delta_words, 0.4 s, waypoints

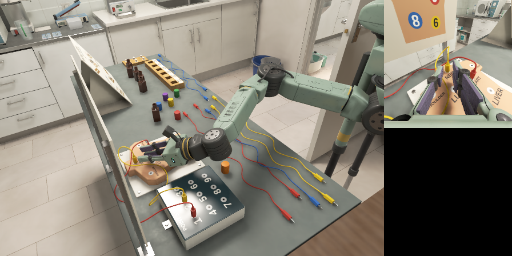R -183 532 573, -90 35 26, 27 -2 96, 20. Base. Camera 611, -4 60 80, 100 7 0

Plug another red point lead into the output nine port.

R right 135 up 76 near 22 tipnear 9 cw 13 tipright 20 B500500500
